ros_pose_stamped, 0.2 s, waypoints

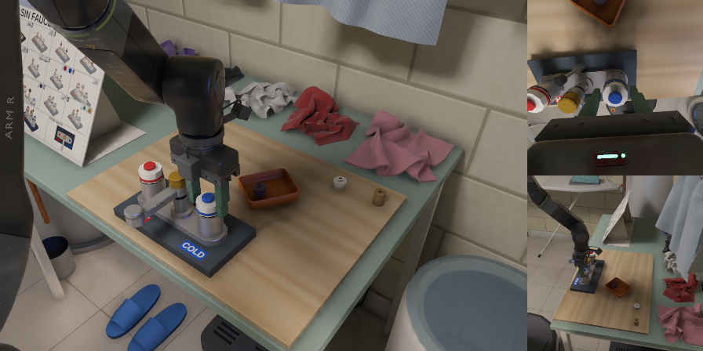R 489 167 112, 0 0 -100, 7 -100 0, 53. Base. Camera 119 -284 619, 59 52 -61, 66 -75 1
pose: {position: {x: 0.4894, y: 0.1665, z: 0.1122}, orientation: {x: 0.999, y: 0.034, z: 0.000, w: 0.001}}
gripper: {position: 0.0532}
base: {forward: 0.0000, left: 0.0000, turn_left: 0.000}

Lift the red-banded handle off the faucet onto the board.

pose: {position: {x: 0.4888, y: 0.1681, z: 0.1402}, orientation: {x: 0.999, y: 0.034, z: -0.001, w: 0.001}}
base: {forward: 0.0003, left: 0.0005, turn_left: 0.000}
